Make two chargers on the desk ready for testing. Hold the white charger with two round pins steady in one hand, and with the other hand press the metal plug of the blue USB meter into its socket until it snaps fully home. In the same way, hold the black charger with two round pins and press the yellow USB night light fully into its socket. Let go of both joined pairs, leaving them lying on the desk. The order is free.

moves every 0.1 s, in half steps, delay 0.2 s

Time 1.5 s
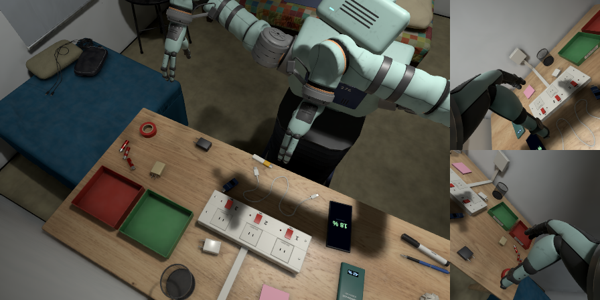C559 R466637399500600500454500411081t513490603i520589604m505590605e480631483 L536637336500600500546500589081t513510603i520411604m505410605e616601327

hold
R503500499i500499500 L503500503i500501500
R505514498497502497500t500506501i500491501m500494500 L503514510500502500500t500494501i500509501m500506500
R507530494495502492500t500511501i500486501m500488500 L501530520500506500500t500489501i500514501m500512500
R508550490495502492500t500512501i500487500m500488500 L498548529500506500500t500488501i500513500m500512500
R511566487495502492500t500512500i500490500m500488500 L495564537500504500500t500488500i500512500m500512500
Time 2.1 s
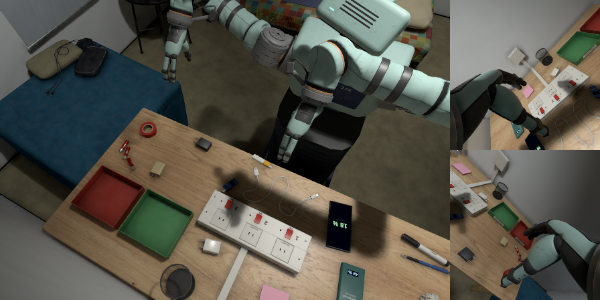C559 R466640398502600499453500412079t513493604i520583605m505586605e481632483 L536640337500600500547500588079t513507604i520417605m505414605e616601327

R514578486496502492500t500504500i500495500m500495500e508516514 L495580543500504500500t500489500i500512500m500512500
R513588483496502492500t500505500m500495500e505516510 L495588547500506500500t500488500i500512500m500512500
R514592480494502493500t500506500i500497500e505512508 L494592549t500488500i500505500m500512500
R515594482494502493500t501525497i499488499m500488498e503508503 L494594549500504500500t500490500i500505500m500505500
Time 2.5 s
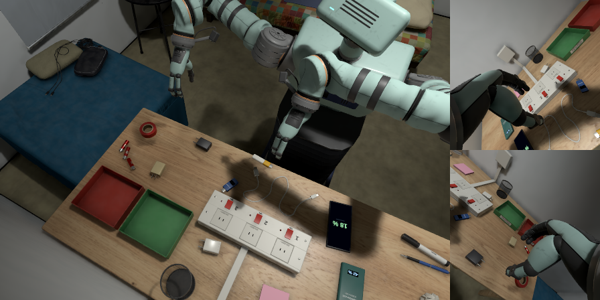C559 R468656395509600495452500412055t513505605i520571605m505574605e483635487 L534656345500600500550500586048t513492605i520434605m505430605e611605326

R515592482496502494500t500501500i500499500m500499500e496504499 L494594549500504500500t500497500m500505500
R515590484496502492500t500495500i500503500m500501500e491498490 L495592547500504500500t500497500i500503500m500503500
R515590484496502492500e485496484 L496594545500506500500t501488497i499506499m500508498
R513588483496502494500e479496481 L495592543t500498500i500501500m500501500
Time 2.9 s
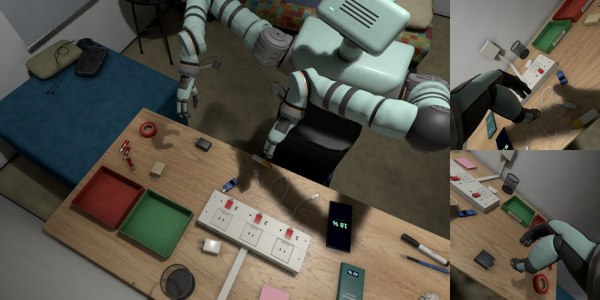C559 R471678390514599492450500413038t513516604i519566605m505568605e484637488 L532677356501600499553500585030t513483605i520440605m505439605e600612328

R511578487494502493500 L497582537502504501500
R510564491494502493500 L498570529502506501500e466556506
R507546494496502494500 L500554522e473552505
R503530497 L501538513499502502500
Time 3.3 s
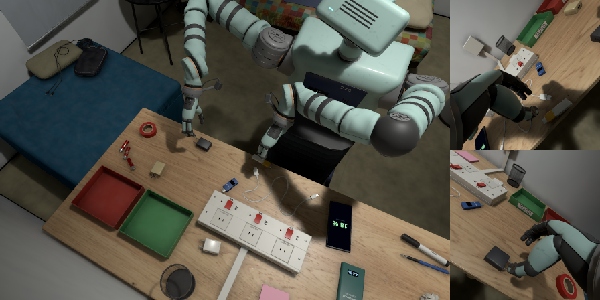C559 R473697387520597488449500414048t513509604i520569605m505570605e481636485 L531697365501600500556500583025t513479604i520442605m505441605e588622331

R503514499 L502520505
hold
hold
hold
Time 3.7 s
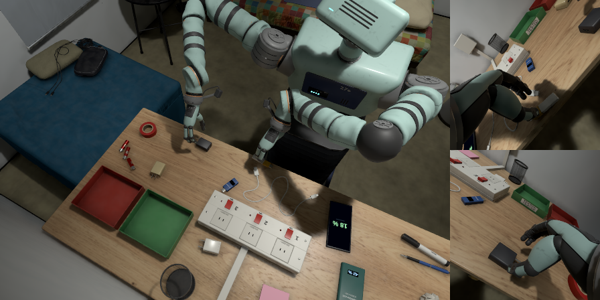C559 R474703386522597487449500414048t513509604i520569605m505570605e478636482 L531705367501600499557500582026t513480605i520441605m505441605e584630332

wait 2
R504494501 L503494499
R504492501
L504496501
hold
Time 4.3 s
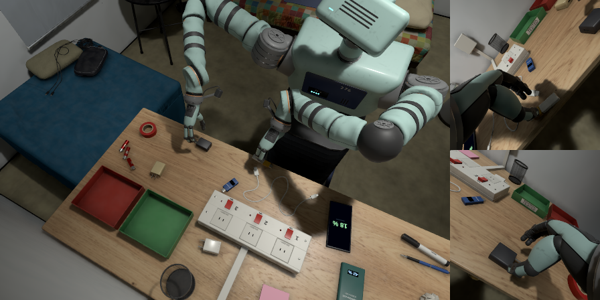C559 R474703386522597487449500414048t513509604i520569605m505570605e478636482 L531704367500600499557500582026t513480605i520441605m505441605e584630332

hold
R502514501 L502514501
R500532500 L500534500500502500500
R501540498 L500542500
R501540498 L500542500
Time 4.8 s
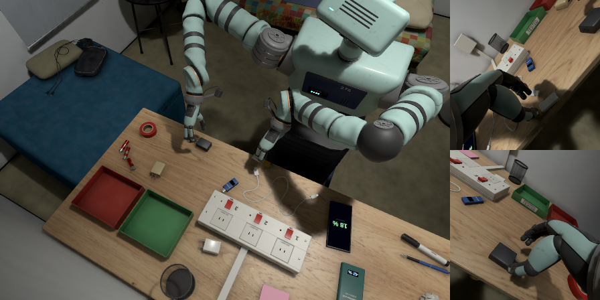C559 R474704386522597487449500414048t513509604i520569605m505570605e478636481 L531706367500600499557500582026t513480605i520441605m505441605e584631332

R502532501498500499500 L502534501500500500500
R504522501 L503522503
R504510501500500500500 L501510503
hold
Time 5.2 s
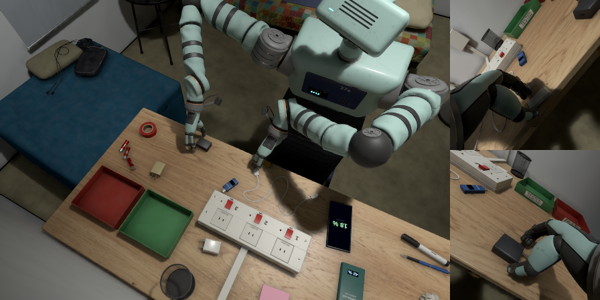C559 R474713386522597486449500414048t513509604i520569605m505570605e474636477 L530715367501600499558500581026t513480605i520441605m505441605e582637332

hold
Rt500504500i500497500m500497500 Lt500497500i500502500m500503500
Rt500506500i500495500m500495500 Lt500495500i500504500m500505500
Lt500495500
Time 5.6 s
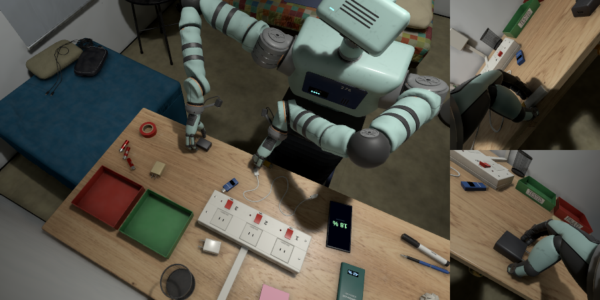C559 R474715386522596486449500414048t513509604i520569605m505570605e474636476 L530716367500600499558500581026t513480605i520442605m505441605e582638332

Rt500505500i500495500m500495500 L504502501t500495500i501504500m500505500
Rt500504500i500495500m500495500 Lt500495500i501505500m500505500
Rt500504500i500495500m500495500 Lt500495500i500505500m500505500
Rt500501500i500498500m500495500 Lt500500499i500506500m500499500
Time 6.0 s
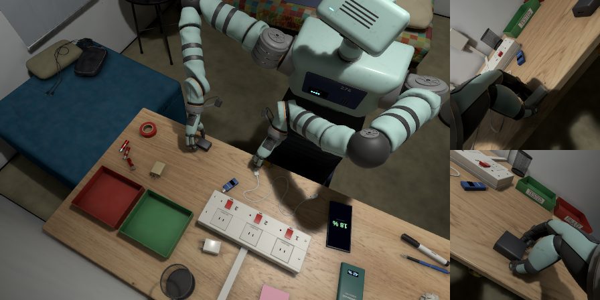C559 R474715386522597486449500414036t513515605i520563605m505564605e474636476 L530716366500600499558501581017t513475605i520444605m505446605e582638332

Rm501500500 Lt500500499i500507499
Rt500508498i500497499m500498499 Lt500494499i499503499m500503499
Rt501514497i500494499m500496498 Lt501487497i499505498m500507498
Rt501517496i499492498m499493497 Lt502482495i498507498m500509497
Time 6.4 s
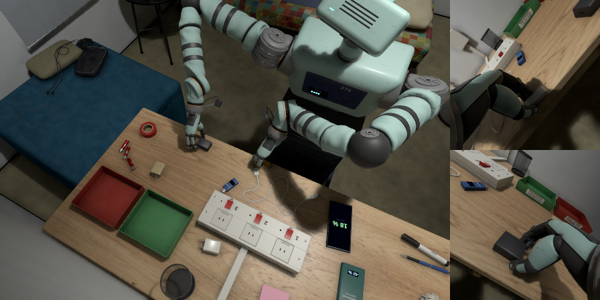C559 R474715386522597486449500414034t513515605i520561605m506561605e474636476 L530716366500600499558501581016t513475605i521447606m505446606e582638332

Rm500493498 Lt502481493i498509497m500509496
Ri499490498m500493499 Lt501482494
R502496501t502515497 Lt501483494i499510497
Rm500493498
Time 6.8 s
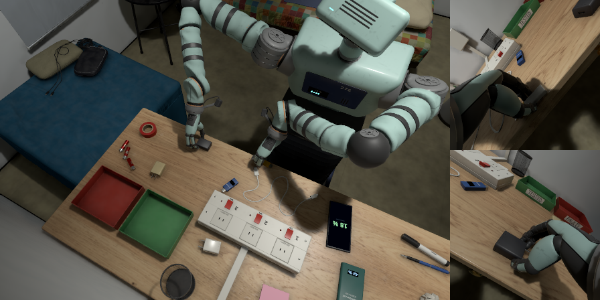C559 R474715386522596486449500414030t512518604i520561605m505560604e474636476 L530716367500600499558501581013t513472605i520446605m506447605e582638332

hold
hold
R506478496 L506486502
R511462489500498500500 L506468500501502498500
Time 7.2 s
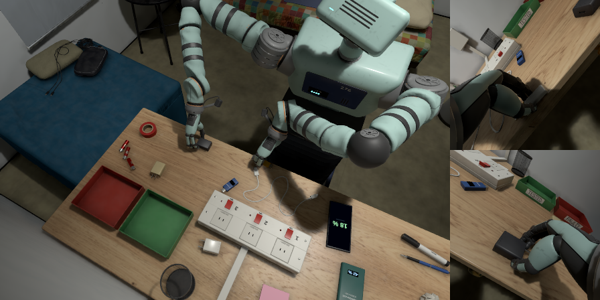C559 R474715386522597486449500414030t512518604i521561605m505560605e474636476 L530716367500600499558501581013t513472605i520446605m506447605e582638332

R516458480500492500500 L507462498499510497500
R519462471500486500500 L507466498498522499500
R521470467500480500500 L507472498498530499500
R522478465499476502500 L507476498497536497500
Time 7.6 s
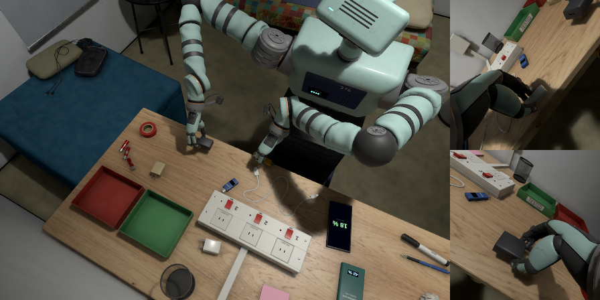C559 R476708382523597488452500412030t512518604i521561605m505560605e474635476 L531710366502600499563500578013t513472605i521447605m506447605e583635331

R524480464497474501500t503516496i498491498 L508480496495538496500
R527482461498474499500 L508484496496536499500
R529484457500474500500 L508484496496536499500
R530484456500474500500 L508486496496538499500
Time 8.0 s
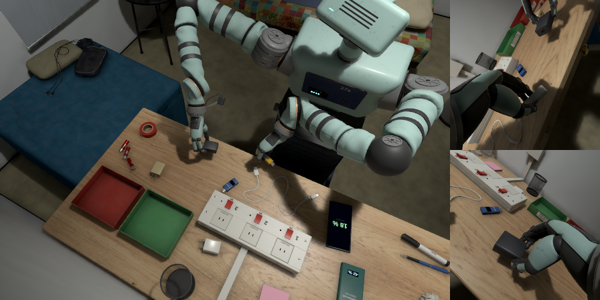C559 R481704375524597492469499405030t513518604i520561605m505560605e470633470 L532706366503600495581500558013t513472605i521447605m506447605e589635325

R532486454500476500500 L508488496496538499500
R533488453498476499500 L508490495496538499500
R533490453497474501500 L507490494496536500500
R535492453499474502500 L507492494496536500500
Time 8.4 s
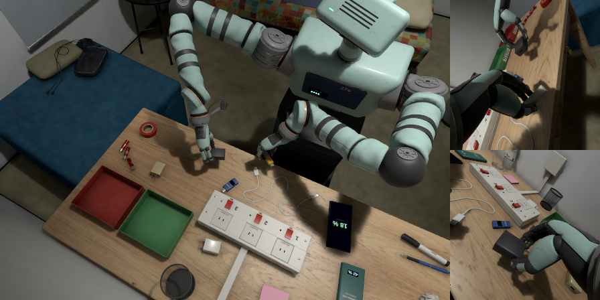C559 R487702365526597497488500401030t513518604i520561605m505560605e466632458 L533704364502600492594501533013t513472605i521447605m506447605e596637319

R535492453500476500500 L507492492496538500500
R534494455498476499500 L505494491496538500500
R534496455498474499500e495494434 L504496491496538500500
R531498456500474500500 L502498490496538500500
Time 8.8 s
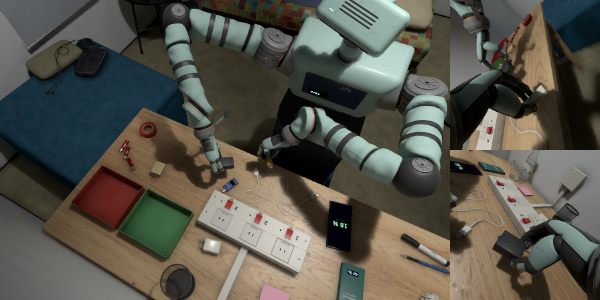C559 R494700354526597501508499400030t513518604i520561605m505560605e463631444 L534702362499599488600501505013t513472605i521447605m506447605e604640314

R531496458499476502500 L502498490496536500500
R531498463497476501500 L500498489496536500500
R530500464498474499500 L498500489497538503500
R529502468500474500500 L497500486497538503500
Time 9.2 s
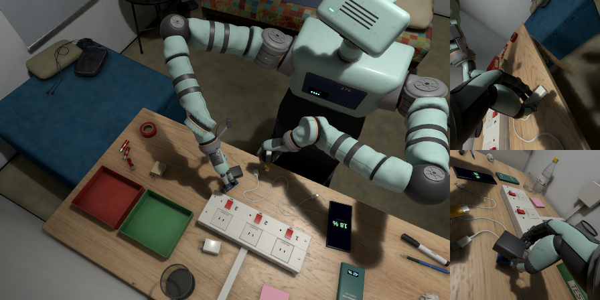C559 R501701345524597506527499404030t513518604i520561605m505560605e462630430 L534703360495599485597501477013t513472605i521447605m506447605e610642311

R528502472500476500500 L495502485495538502500t503483494i498508498m498510496
R526502478498476499500 L495502485495538502500
R522504482498474499500 L493504485497538503500
R519504488500476500500 L489504483497536503500
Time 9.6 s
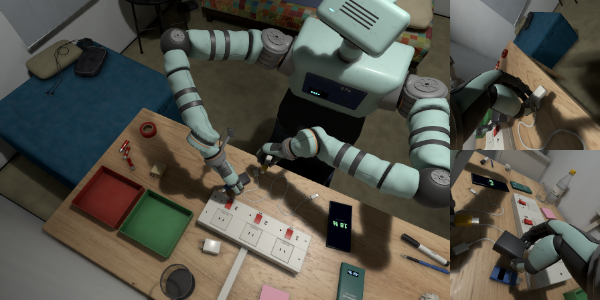C559 R506702338523597511545499411030t513518604i520561605m505560605e463634419 L532703357489598484586502450013t514472605i520446606m505448605e614643310

R517504494500482500500 L485504482497528503500
R513504499497488501500 L485504484499518504500t500483494i499510497m500508497
L492502493499508502500
R504498501
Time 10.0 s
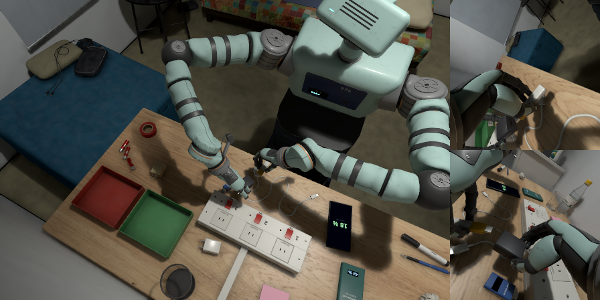C559 R510703335521597514559498420030t513518604i520561605m505560605e464638413 L529705353484598486572502431013t515472605i520446606m504448605e615645309

R504496501500500500500
hold
hold
hold
hold
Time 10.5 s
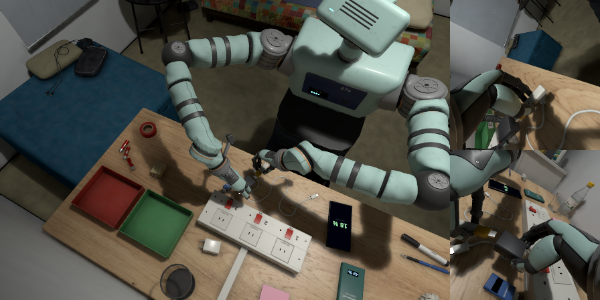C559 R510704335521597513560498420030t513518604i520561605m505560605e464639413 L528705352483598486571502429013t514472605i520446606m504448606e614646309

L504498501
hold
L502498501500502500500
hold
Lt500483494i499509497m500509496
L503496499502504501500
L502494494504512501500
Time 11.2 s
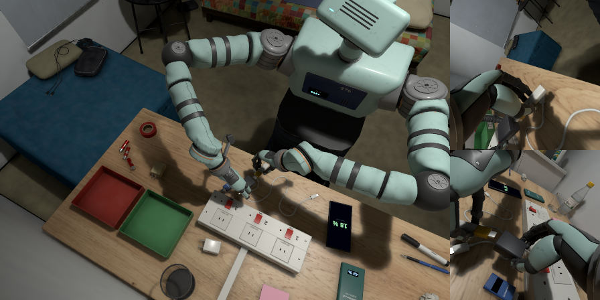C559 R510704335521597513560498420030t513518604i520561605m505560605e464639413 L528705352483598486570502429013t514472605i520446606m504448606e614646309

L502494494504514501500
L500498496
L499498497
hold
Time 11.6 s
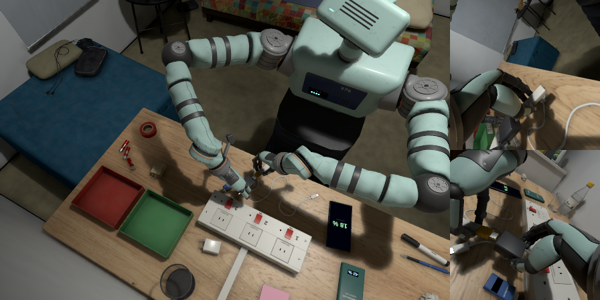C559 R510704335521597513560498420030t513518604i520561605m505560605e464639413 L528705351481598490565504424013t513473605i520447606m505448606e615649309

hold
L502498501497496501500
L502498501497492503500
L504496501499494504500
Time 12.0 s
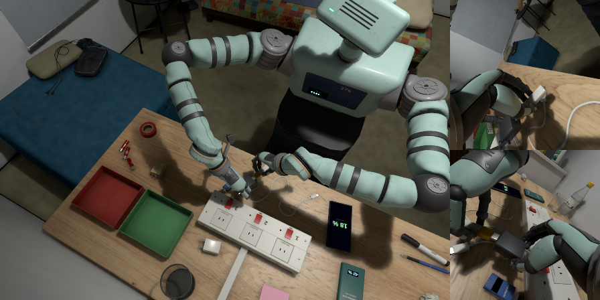C559 R510704335521597513560498420030t513518604i520561605m505560605e464639413 L527705350481598489565504424013t513473605i520447606m505448606e615649309

Rt501515497
hold
hold
L500496500
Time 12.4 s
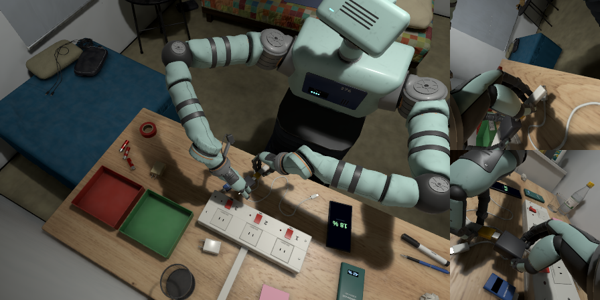C559 R510704335521597513560498420030t513518604i520561605m505559605e464639413 L527705350480597488568504426013t513473605i520447606m505448606e616648309

hold
L499498502
L499498502
L499498504
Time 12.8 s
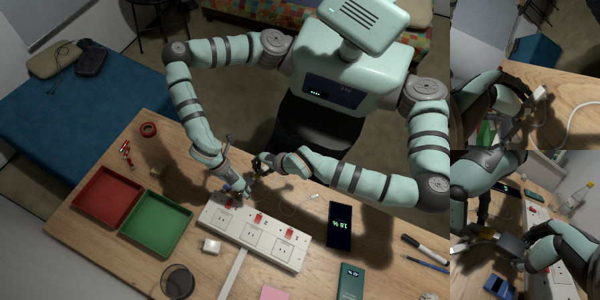C559 R510704335521597513560498420030t513518604i520561605m505560605e464639413 L527705350480597488567504426013t513473605i520447606m505448606e616648309

L499498504
L500500504
L500500504
L500500504
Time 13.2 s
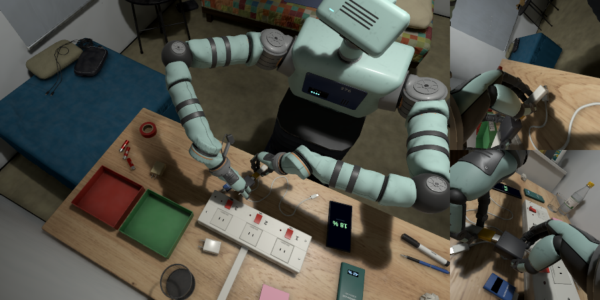C559 R510704335521597513560498420030t512518604i520561605m505560605e464639413 L526705350480597488567504426013t513473605i521447606m505448606e615649309

hold
L500498500503502499500
L500494500504504495500
Rt504516497 L501492496507504492500
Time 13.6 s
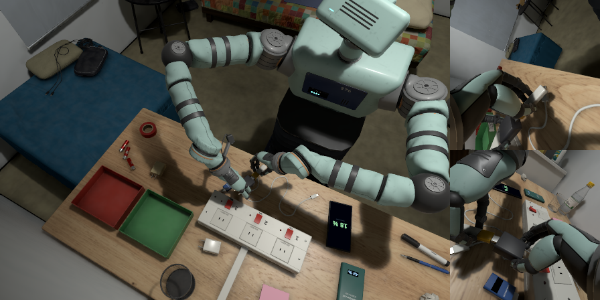C559 R510704335521597514560498420030t512518604i520561605m505560605e464639413 L526706351480597488567505426013t513473605i521447606m505448605e614649309

L502488494511506489500
L502486490515510484500
L502484490518512481500
L501488492514510486500t499483494m500509496
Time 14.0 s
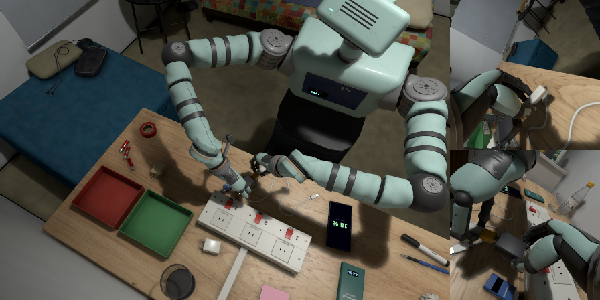C559 R510704335521597513560498420030t513518605i520561605m505559605e464639413 L526705350487599495565505424013t513473605i521447606m505448605e613650309

L500492496507506494500
hold
hold
Rt502520495i499489498m500492498 L503496503500500500500t500487496i499506498m500507497
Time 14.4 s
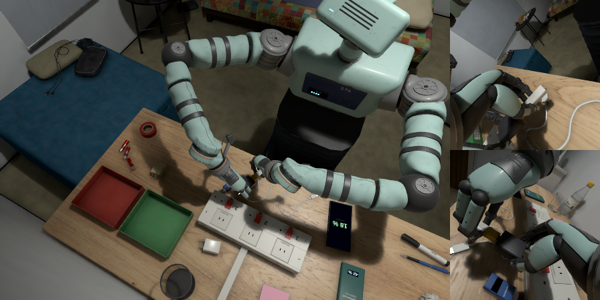C559 R510704335521597514560498420030t513517605i520561605m505559605e464639413 L526703348496600505560506420013t513473605i520447605m505448605e610653310

Rt503529490i498484496m500487496 Lt500496499i500502499m500502499
Rt503531489i498483495m500487495 L502498501t500501500i500499500m500499500
Rt504532488i498481494m499485494 Lt500501500i500499500m500499500
Rm499484494 Lt500501500i500498500m500498500
Lt500502500i500497500m500498500
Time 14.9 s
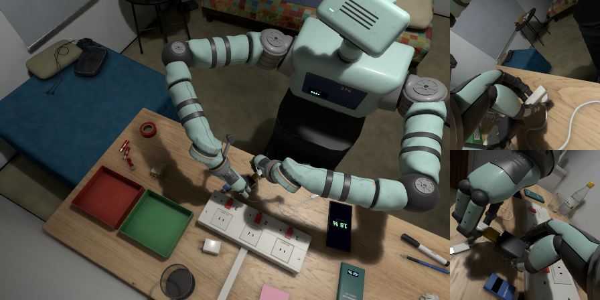C559 R510704335521597513560498420029t513518604i520560605m506559605e464639413 L526703348496600505560506420015t513474605i521446605m505447606e610653311

Lt500506500i500495500m500495500
Lt500509500i500492500m500492500
Li499495500
Lt500504500
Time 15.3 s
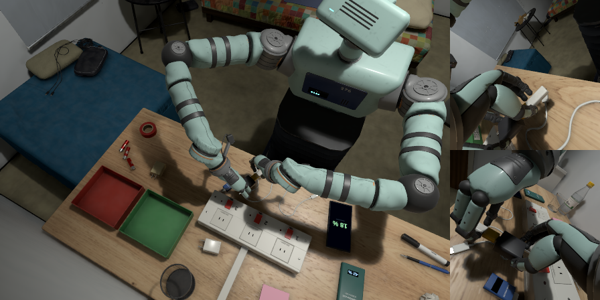C559 R510704335521597513560498420029t513518604i520560605m505559605e464639413 L526703348496600505560506420021t513477605i521443605m505444606e610653311

hold
hold
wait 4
L505496504
L518496513
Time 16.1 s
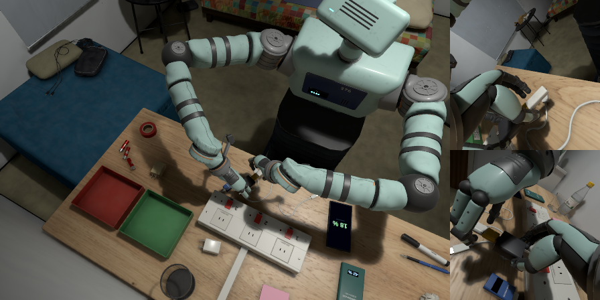C559 R510704335521597513560498420029t513518604i520560605m505559605e464639413 L526703348496600505560506420034t513484605i520438605m505437606e610653311

L532498523497498501500
L541500528490496503500
L543502533483494506500t500494500i500503500m500504500
L541500533483492506500t500491500i500505500m500506500e518458496
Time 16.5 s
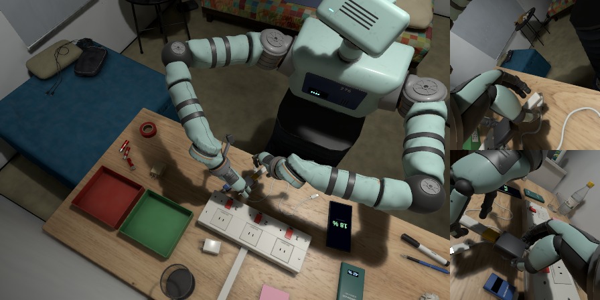C559 R510704335521597513560498420029t513518604i520560605m505559605e464639413 L530703352495600503561505421034t513484605i520438605m505437606e613652310

L534498528485494505500i500505500m500506500e511460500
L522498517t500493499i500505500m500506499
L509498505497500501500t500493500i500505500m500506500
L502498501t500494500i500505500m500506500
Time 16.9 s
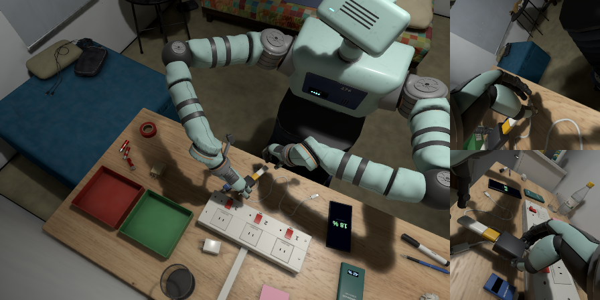C559 R510704335521597513560498420029t513518604i520560605m505559605e464639413 L538704357491599490565498424020t513476605i520443605m505443606e617643309

Lt500495500i500506500m500505500
Lt500494500i500506500m500506500
Lt500494500i500506500m500506500
Lt500495500i500506500m500506500
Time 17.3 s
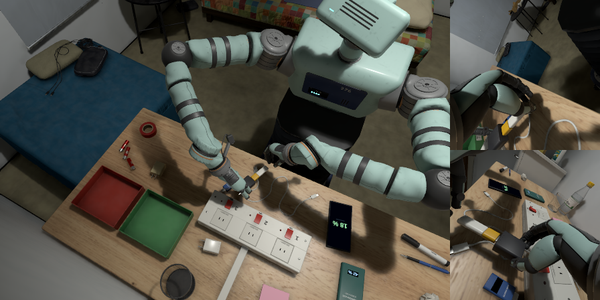C559 R510704335521597513560498420029t513518604i520560605m505559605e464639412 L538704358491599490565498424007t513469605i520449606m505450605e617642309

Lt500496499i500506499m500505499
L501498498501498503500t500493498i500503499
L494500493500496504500t501486494i499506497m499506496
L491502490500496504500t500492497i499503499m499503498
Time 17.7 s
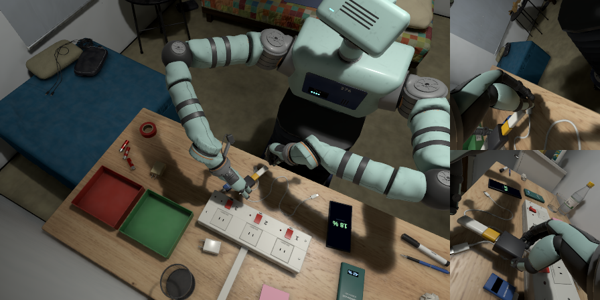C559 R510704335521597513560498420029t513518604i520560605m505559605e464639413 L538704358491599490565498424000t513464605i520456605m506457606e617642309

L489500489t500496498i499501499m500502499
L489498489t500497499i499501500
L489496489
L487496489
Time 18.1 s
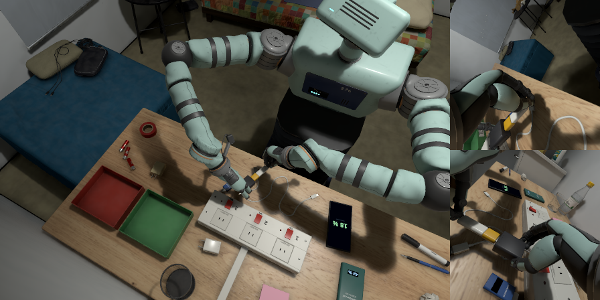C559 R510704335521597513560498420029t512519604i520560605m505559605e464639413 L535705355489599491566500425000t513462604i520456605m505457605e617644309

Rt508532488i497481494m500483493 L488496487499500502500i500502499
L486496486
R510500508503498499500 L487496484
Rt507532488i499482495m500483493 L489496485m498505498
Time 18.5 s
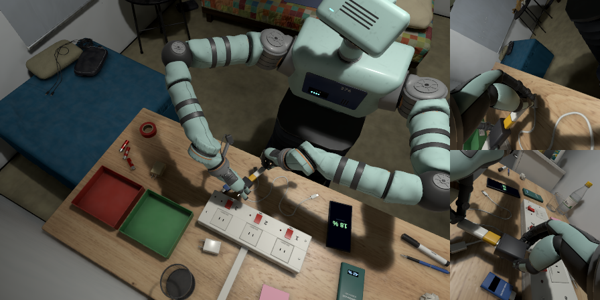C559 R509703334521597513560498420028t509519604i519560605m505560606e464639413 L533705354489599491566501425000t513462604i520455605m507454606e616645309

L492494488
L500494496
L509494504
L519496511
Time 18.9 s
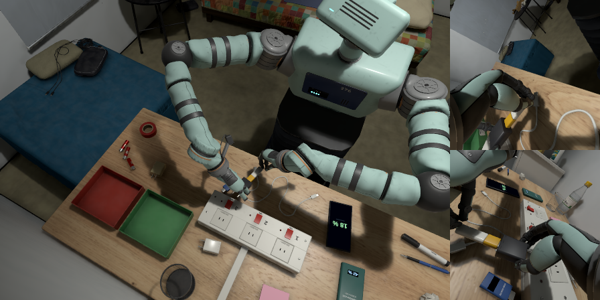C559 R509703334521597513560498420028t505520604i520560605m504561606e464639412 L532705353489599492565501424000t512461604i520455605m508448609e615646309

L527496519
L525496520
L515498512
hold
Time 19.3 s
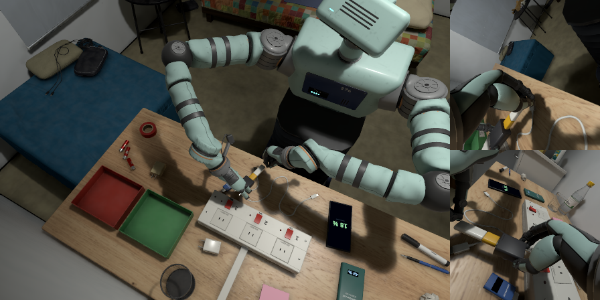C559 R510704335521597514560498420028t509519604i521560606m505560606e464639412 L536704356488599491566501425000t512462604i520455605m505455606e617644308

Rt505531488m500484494
hold
Re500512496
Re495534502
